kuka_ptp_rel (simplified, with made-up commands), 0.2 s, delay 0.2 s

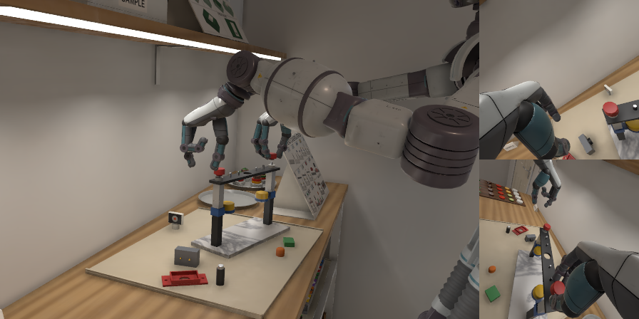R joints 86 31 -79 114 54 -70 44, 615 91 1081, 0 1 -100, 77 64 1, 24, tips 21 34 153, 34 79 155, 9 79 154. L joints 57 65 -36 104 58 -72 27, 710 441 1103, 0 1 -100, -100 2 0, 23, tips 22 -27 153, 22 -88 154, 9 -55 93. Torso joints 544. Base. Camera 303 1468 1327, 28 -94 -19, -95 -30 5

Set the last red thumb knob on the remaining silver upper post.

R: PTP_REL {A1 -0.03, A2 0.19, A3 0.03, A4 0.15, A5 0.02, A6 0.06, A7 -0.03}
R: GRIP(20.6)
L: PTP_REL {A1 0.02, A2 0.00, A3 -0.01, A4 0.12, A5 -0.06, A6 -0.08, A7 0.10}
L: GRIP(23.0)
